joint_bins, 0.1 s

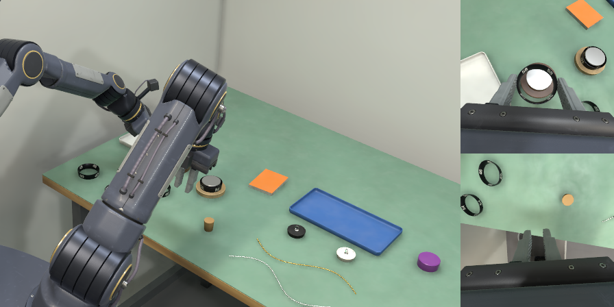R joints -8 41 2 86 -14 55 18, 527 -116 132, 0 17 -99, 0 -99 -17, 18. L joints -7 66 -11 56 37 32 107, 741 65 82, 48 -49 -73, -71 -71 1, 65. Torso joints 515. Camera -703 -791 1090, 77 36 -53, 46 -88 8

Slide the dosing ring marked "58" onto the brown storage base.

128 128 128 128 128 128 128 42 127 132 127 123 128 128 130 124 128
